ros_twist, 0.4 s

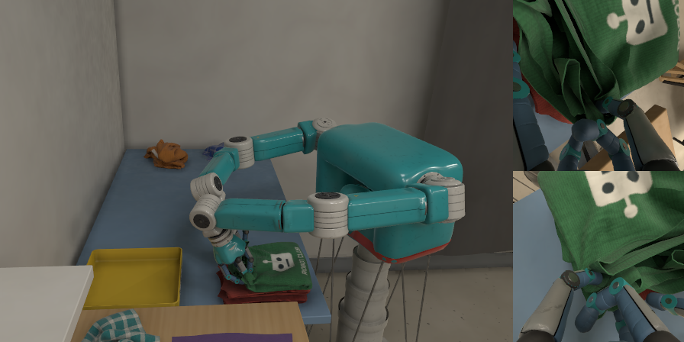R 461 -35 80, -44 15 -89, 90 10 -43, 2, tips 0 -3 120, -17 0 79, 0 13 125, -98 0 106. L 505 99 80, -44 15 -88, -90 -9 43, 3, tips 0 4 121, 99 0 106, 0 -13 124, 17 0 79. Base. Camera 916 996 786, -40 -83 -38, -91 42 4

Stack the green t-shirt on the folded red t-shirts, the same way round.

right_twist: {linear: {x: 0.001, y: 0.001, z: -0.002}, angular: {x: 0.01, y: 0.02, z: 0.00}}
right_gripper: {position: 0.000}
right_thumb: {thumb_x: 0.000, thumb_y: 0.000, thumb_z: 0.000}
right_index: {index_x: 0.000, index_y: 0.000, index_z: 0.000}
right_middle: {middle_x: 0.000, middle_y: 0.000, middle_z: 0.000}
right_ring: {ring_x: 0.000, ring_y: 0.000, ring_z: 0.000}
left_twist: {linear: {x: 0.001, y: 0.001, z: -0.003}, angular: {x: 0.02, y: 0.02, z: 0.00}}
left_gripper: {position: 0.000}
left_thumb: {thumb_x: 0.000, thumb_y: 0.000, thumb_z: 0.000}
left_index: {index_x: 0.000, index_y: 0.000, index_z: 0.000}
left_middle: {middle_x: 0.000, middle_y: 0.000, middle_z: 0.000}
left_ring: {ring_x: 0.000, ring_y: 0.000, ring_z: 0.000}
cmd_vel: {linear: {x: 0.000, y: 0.000}, angular: {z: 0.000}}
